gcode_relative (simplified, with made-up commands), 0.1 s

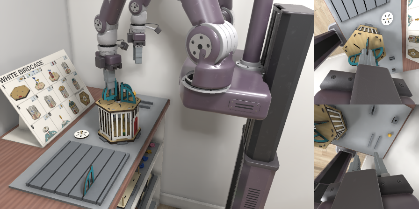R 397 -216 270, 1 0 -100, 50 -87 1, 39. L 420 29 238, -2 0 -100, 87 -50 -1, 4. Base. Camera 29 847 625, 22 -86 -46, -96 -27 4

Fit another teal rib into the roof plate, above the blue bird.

T2 G91 G1 X-0.2 Y0.2 Z-1.3 A0.1 B-0.1 C0.0 S0.0
